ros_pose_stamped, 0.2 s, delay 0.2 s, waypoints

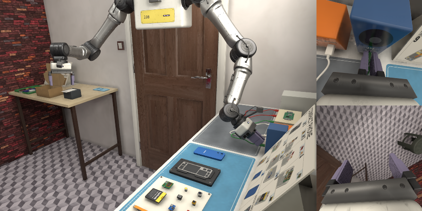R 473 -397 279, 17 3 -99, 81 -57 12, 94. L 355 582 51, 11 78 -62, 99 -14 0, 9. Base. Camera 1324 576 523, -85 -41 -32, -42 91 -5
right_pose: {position: {x: 0.4732, y: -0.3968, z: 0.2787}, orientation: {x: 0.882, y: 0.463, z: 0.083, w: 0.026}}
right_gripper: {position: 0.0940}
left_pose: {position: {x: 0.3549, y: 0.5821, z: 0.0512}, orientation: {x: -0.679, y: -0.589, z: -0.331, w: 0.287}}
left_gripper: {position: 0.0089}
base: {forward: 0.0000, left: 0.0000, turn_left: 0.000}

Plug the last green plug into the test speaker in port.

right_pose: {position: {x: 0.4735, y: -0.3950, z: 0.2783}, orientation: {x: 0.882, y: 0.463, z: 0.083, w: 0.025}}
left_pose: {position: {x: 0.3564, y: 0.5968, z: 0.0545}, orientation: {x: -0.675, y: -0.585, z: -0.340, w: 0.295}}
left_gripper: {position: 0.0000}
base: {forward: 0.0000, left: 0.0002, turn_left: -0.001}
